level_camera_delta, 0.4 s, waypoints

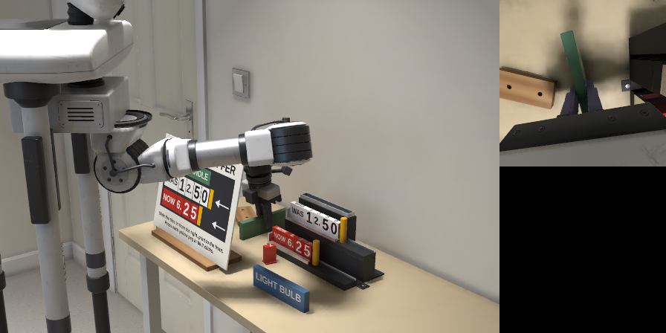R 40 724 1733, 13 99 10, 63 0 -78, 16. Base. Camera 753, 0 31 95, 100 0 0

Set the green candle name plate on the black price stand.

R501478500500499500485 B500500500
